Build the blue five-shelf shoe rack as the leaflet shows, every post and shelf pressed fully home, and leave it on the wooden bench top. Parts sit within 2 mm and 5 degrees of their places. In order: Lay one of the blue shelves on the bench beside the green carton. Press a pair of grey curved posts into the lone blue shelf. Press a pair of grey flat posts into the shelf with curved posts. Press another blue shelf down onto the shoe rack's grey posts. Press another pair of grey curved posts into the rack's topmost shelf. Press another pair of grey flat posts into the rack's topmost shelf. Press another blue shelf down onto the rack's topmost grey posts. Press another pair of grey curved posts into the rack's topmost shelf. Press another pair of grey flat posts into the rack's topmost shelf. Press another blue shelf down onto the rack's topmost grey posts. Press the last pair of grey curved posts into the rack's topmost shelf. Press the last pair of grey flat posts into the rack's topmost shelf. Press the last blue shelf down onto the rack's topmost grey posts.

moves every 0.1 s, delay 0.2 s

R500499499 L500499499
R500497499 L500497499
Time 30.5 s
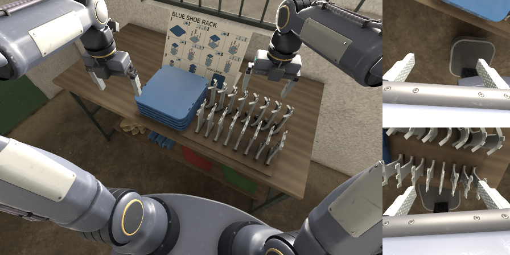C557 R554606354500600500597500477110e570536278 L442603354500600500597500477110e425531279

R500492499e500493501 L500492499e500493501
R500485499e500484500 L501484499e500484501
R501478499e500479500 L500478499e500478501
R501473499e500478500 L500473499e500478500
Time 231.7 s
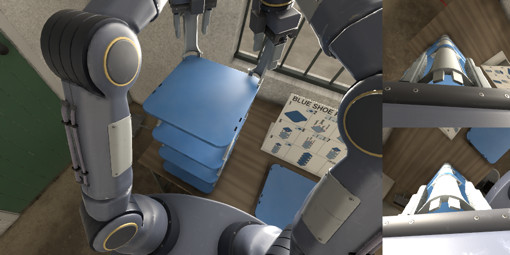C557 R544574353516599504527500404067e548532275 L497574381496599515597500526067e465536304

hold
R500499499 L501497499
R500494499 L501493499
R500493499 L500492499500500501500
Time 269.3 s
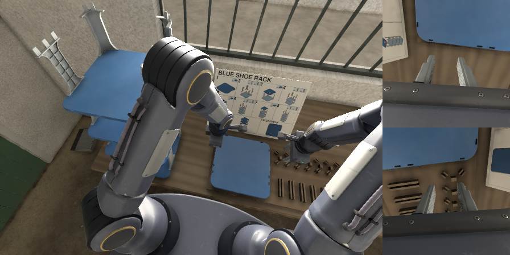C557 R593681330499598517523483596038e583551294 L523680347509598515477517404039e494554313

hold
L499499499
hold
hold
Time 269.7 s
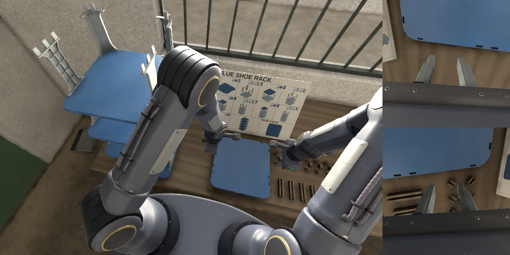C557 R591686329499598518523483596038e585554296 L521686346509598515477517404039e495556314

hold
L500499500
R500498499
L500499500
hold
R499500500
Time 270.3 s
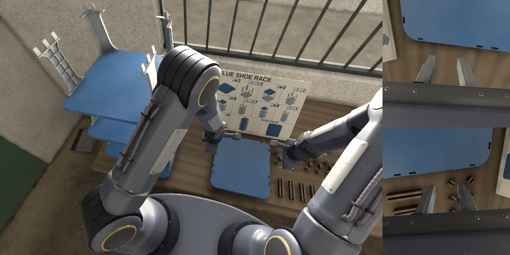C557 R592686329499598518523483596038e585554296 L521686347509598515477517404039e495556314

hold
R498506500 L499506499
R496516500 L501517499
R495525501 L502526499
R495528501 L502529500
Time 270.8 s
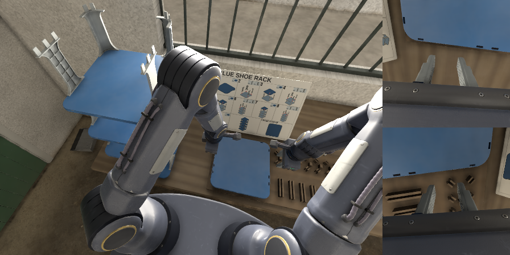C557 R591688330499598517523483596038e586556298 L521688347509598515477517404039e497558316

R497525500 L501526499
R498521500 L500521499
R496514500 L502514499
R493506501 L505506498
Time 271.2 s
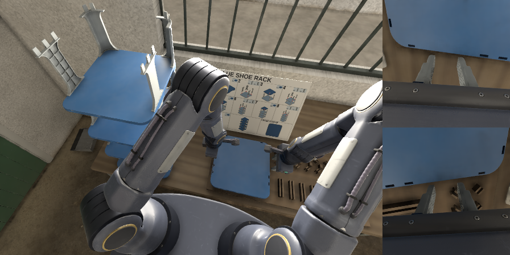C557 R590701330499598517523483596038e589566304 L522700346509598515477517404039e502568319

R493501501 L505502497
R493499500 L506499498
hold
hold
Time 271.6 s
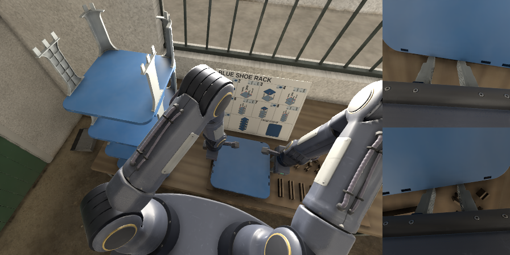C557 R589702330500598517524483596038e588568306 L523702346508599515477517404039e504570319

R494488499 L507488498
R496475498 L509475497
R502460496501500502500 L515459496500502498500
R507450494500501502500 L520448496500503498500
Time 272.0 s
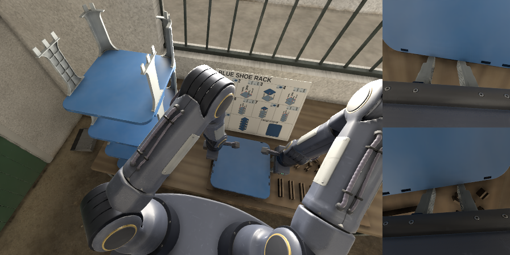C557 R590700330501598517524483596038e587563303 L523700346507599515477517404039e503566316

R509442499500501502500 L523441502500503498500
R508439506500502502500e478461467 L523439510500504498500
R507439513500502502500 L521438517500504497500e473473490
R504440517500502502500 L518438521500504497500e474478493
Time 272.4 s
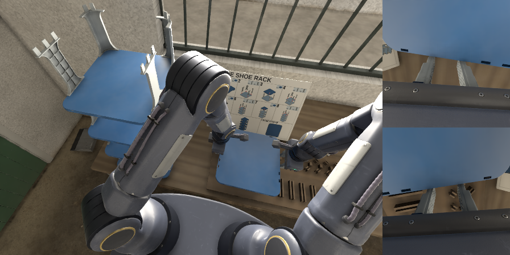C557 R595679329501598518526483595038e581546290 L529679347507599515475517405039e495552310

R501440518500502501500 L516439523499504498500
R498441519500502501500 L513439524499504498500
R495441520500502502500 L509439524500504497500
R492439521501502502500 L507438524500504497500
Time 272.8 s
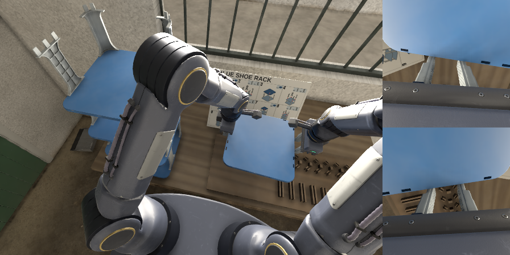C557 R600651337502598518531483593038e572537279 L535651358508599514470516406039e485544308

R489440519501502502500 L504440522500504498500
R486439518500502502500e490492486 L501438521500504498500
R483439515500503502500e490493488 L498437519500505498500
R480438513501503502500e492494487 L495437516500505498500
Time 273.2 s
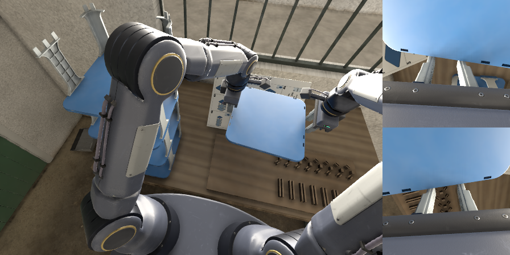C557 R599629344503598518535482592038e568532270 L535629368509599514466516407039e477541308

R477437509501502502500 L492437512500504498500
R474437506501502502500 L489436508499504498500
R470438501501503502500 L486437504499505497500
R468438497500503502500 L483439500499505498500
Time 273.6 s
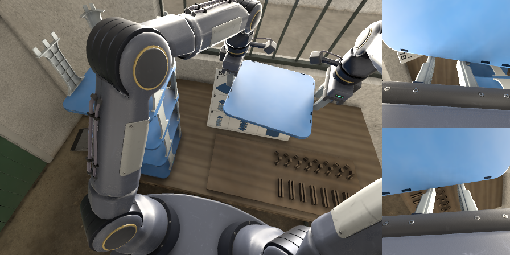C557 R593604348504598517540483590038e566530264 L530604375509599514461517409039e473540308

R466439493500502502500 L481440495500504498500
R464443489501502502500 L480442490499504498500
R463445484501502502500e493497488 L478444486499504498500
R461446481501502502500 L477446482499504498500
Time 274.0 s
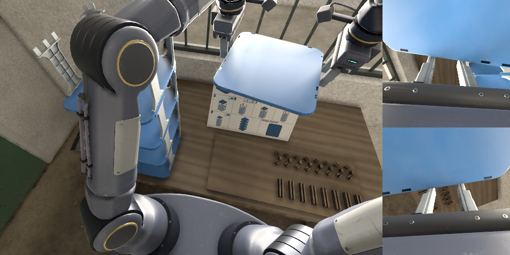C557 R583579346505598517545483588038e564528259 L521579377511598514457517412039e468538307

R460448478500502502500 L476449478499504498500
R461452476 L476452476499504498500
R468464480501501503500 L482464479499504498500
R475474485 L489474482e506496490
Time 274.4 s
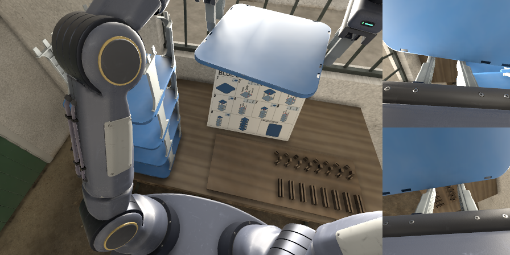C557 R570557338506598517549482586038e562527254 L510557371511599513453517414039e465536305

R484485491 L496485487e511496489
R490493496 L502492491e507498494
Le502500499
hold
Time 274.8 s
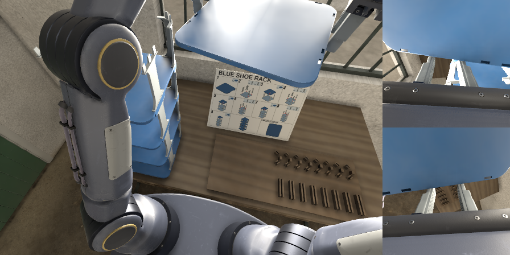C557 R563548332505598517550482585038e561527253 L504548367512598513451517414039e466535302

hold
hold
hold
B501501502
B501502505
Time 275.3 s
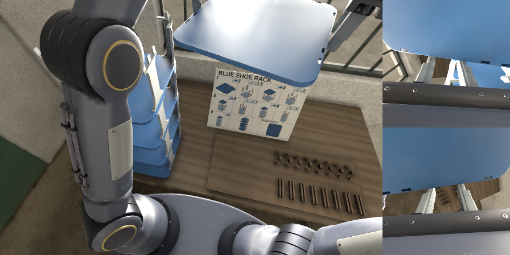C557 R563548332505598517550483585038e561527253 L503548367512599513451517414039e466535302

B502503508
R493499501501499501500 B502504510
B503505512
B503506514
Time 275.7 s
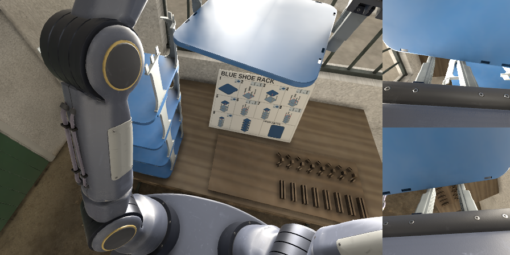C557 R563548332505598517550483585038e561527253 L503548367512598513451517414039e466535302

B504507515
B504507516
B504507517
B504507517
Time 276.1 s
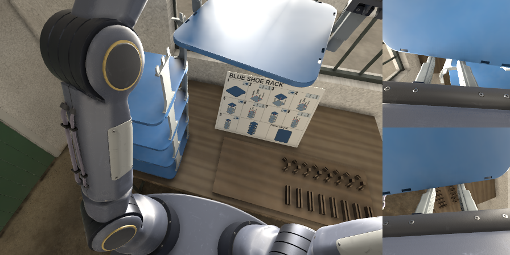C557 R563548332506598517550483585038e561527253 L503548367512598513451517414039e466535302

B504507517
B503506516
B503506514
B503505512
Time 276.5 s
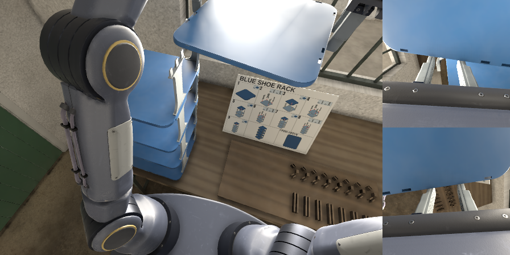C557 R563548332506598517550483585038e562527252 L503548367512598513451517414039e467535302

B503505511
B502503508
B501502505
hold
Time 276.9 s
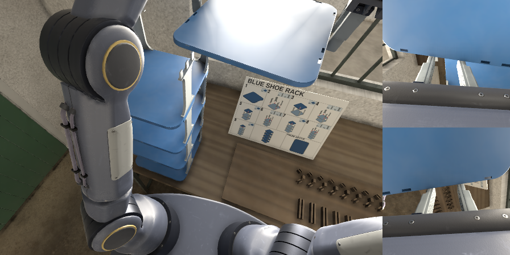C557 R563548332506598517550483585038e562527253 L504548367512598513451517414039e467535302

B500501502
B501501503
B502502506
B502504508
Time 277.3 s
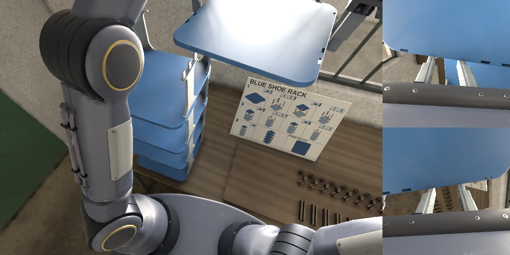C557 R563548332506598517550483585038e561527253 L503548367512598513451517414039e467535302

B502505511
R492499500 B503506513
B504506515
B504507516
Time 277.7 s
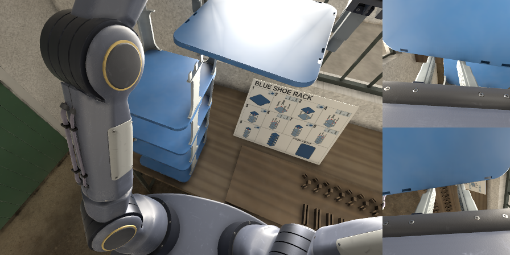C557 R563548332506598517550483585038e562527253 L503548367512598513451517415039e467535302

B504507517
B504507517
R493499500501499502500 B504507517
B503507516
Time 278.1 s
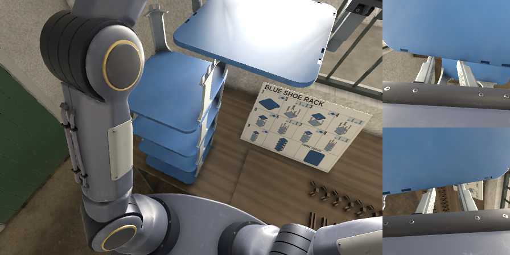C557 R563548332506598517550483585038e562527252 L503548367512598513451517415039e467535302

B503506515
B503505513
B503504511
B502504508
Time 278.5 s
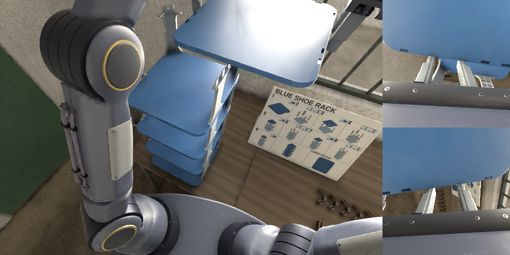C557 R563548332506598517550483585038e561527253 L503548367512599513451517415039e467535302

B502503506
hold
R494499501
hold
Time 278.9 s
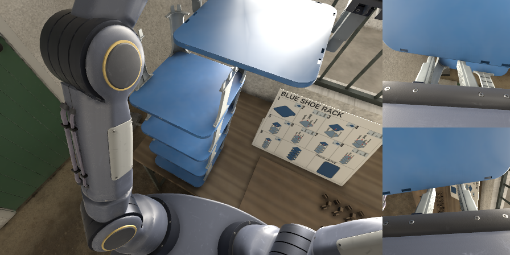C557 R563548332506598517550483585038e562527253 L503548367512599513451517415039e467535302

hold
hold
R491499500 L503499494
R481501494 L492500488
R467502488 L478502481
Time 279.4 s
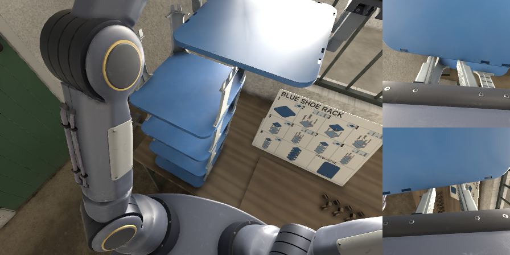C557 R563548332506598517550483585038e561527253 L503548367512599513451517414039e466535302

R449502484 L460503477
R437503488 L449504481
R435504505 L447503499
R440504522 L452503516
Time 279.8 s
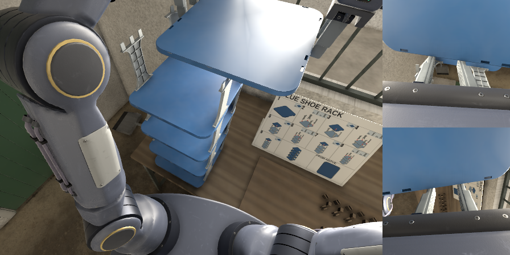C557 R546550327506598517550483585038e560527249 L487550361512598513451517414039e450529291

R456503530 L467502524
R471501528 L482501522
R484499517502499503500 L496499511
hold
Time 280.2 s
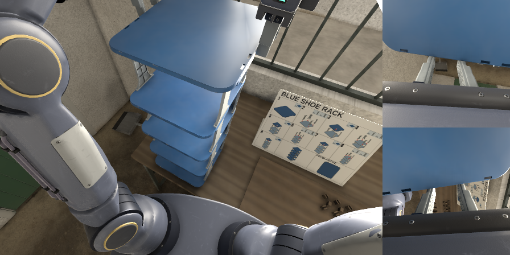C557 R530551335506598516550483585039e548527260 L471551369512598513451517414039e448531296

R495498499502499502500
hold
hold
R495502499500500503500 L508502494498502499500
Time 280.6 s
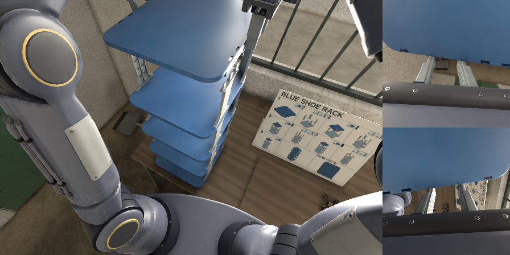C557 R528551338505598517549483585038e547528261 L469551372512598513451517414039e448531297

R496505496500500504500 L509503492498502500500
L509502492
hold
R494499500501499502500
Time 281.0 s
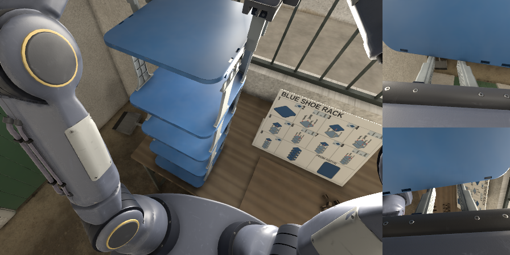C557 R529553337504599516550485585038e548527260 L469552371510599512451515414039e448531297

hold
hold
R495506500 L507505495
R495512500501500502500 L507510495498502499500
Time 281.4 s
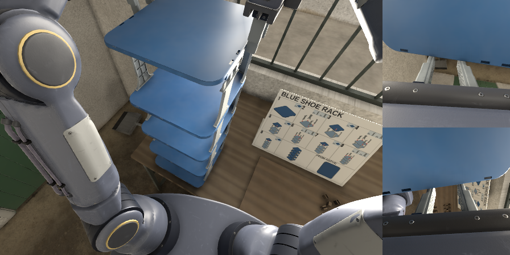C557 R529553337504599516550485585038e548527260 L469552371510599512451515414039e448531296

R495511500 L507510495
R495507500 L507507496499502498500
L507503495
hold
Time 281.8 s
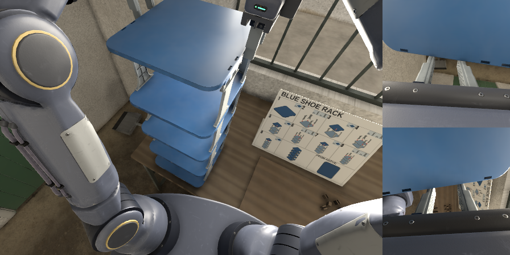C557 R529557337504599515551485585038e550527258 L469556371509599511450515414039e447531295

hold
R493504501 L508504494
R492510502e497500498 L509510493
R492512502501499503500e498500497 L510512493
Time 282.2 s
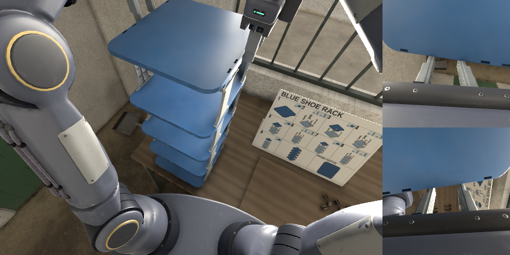C557 R529558337504599515551485585038e550527258 L469558371509599512451515414039e447531295

R491512502 L510511493
R491510502 L510509494
hold
hold
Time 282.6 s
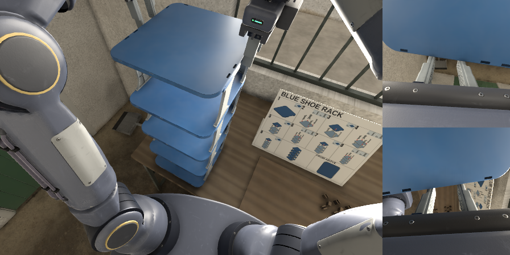C557 R529561337503599516550485585038e550527258 L469561372509599513451516415039e445530294

hold
R497503500 L503503498
R504501497 L496501501
R514499491 L485499506
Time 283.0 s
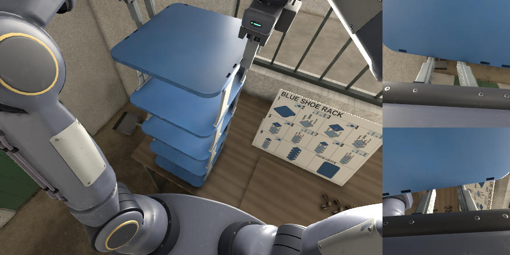C557 R529562337503599515551485585038e551527257 L469561372510599513451516414039e445530294

R523496483500500500540 L475496508499500499540
R523496474500500500540 L473496502500500500540
R520497466500500500540 L472498493500500500540
R517498454500500500540 L469498482500500500540
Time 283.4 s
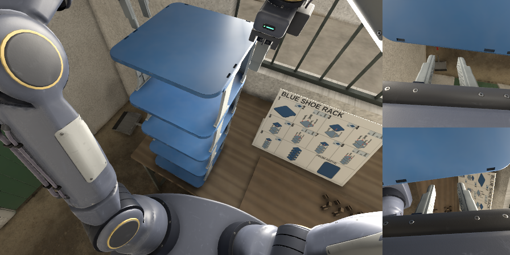C557 R535561332502599516550485585040e558526250 L462560374511599510450515415039e444531295

R517499445500500500540 L465498475500500500540
R518499442500500500534 L464499472500500500540
R518499444 L466500474500500500540
R514500455 L472500479500500500531
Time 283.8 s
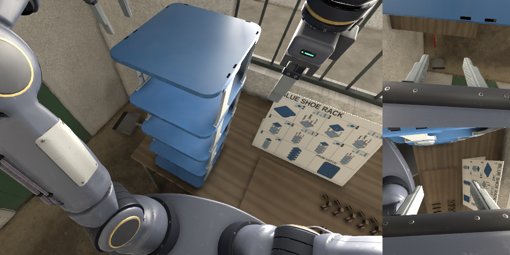C557 R542561313501599517550485585097e579531237 L448560367511599510450515415075e434530286

R510500468 L480500485
R505500482 L490500492
L496499497
hold
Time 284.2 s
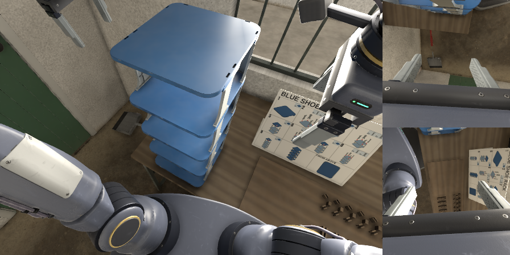C557 R548561296501599517550485585110e592538233 L438560360512599511450515415100e429530280

hold
hold
hold
hold
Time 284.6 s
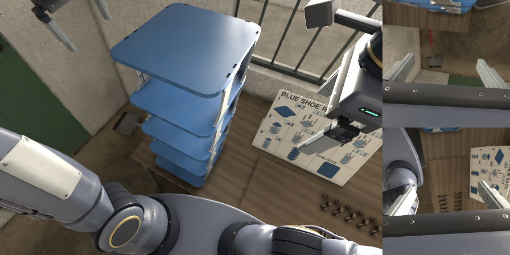C557 R548561296502599516550485585110e592537232 L437560359511599510450515415110e429530280

hold
L501500498
R499500498
hold
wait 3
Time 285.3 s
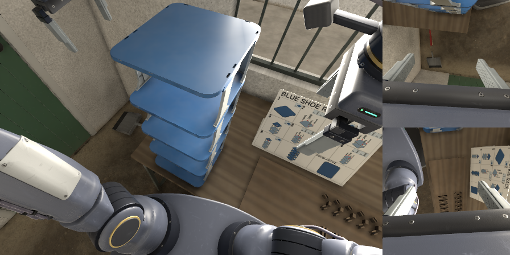C557 R547561296502599516550485585110e592537232 L437560359511599510450515415110e429530280

hold
hold
hold
hold
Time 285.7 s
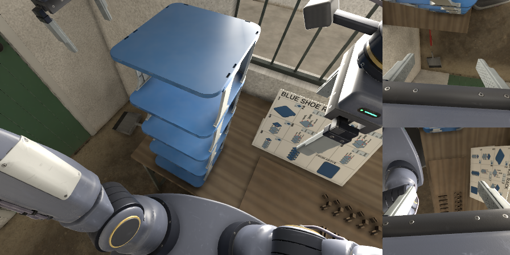C557 R547561296502599516550485585110e592537232 L437560359511599510450515415110e429530280

hold
hold
hold
hold
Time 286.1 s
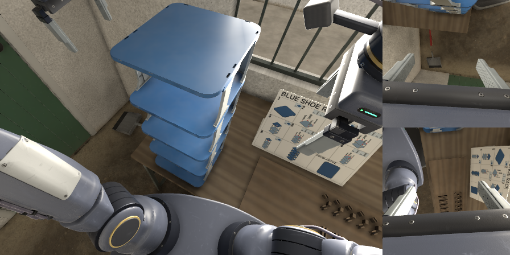C557 R547561296502599516550485585110e592537232 L437560359511599510450515415110e429530280

done
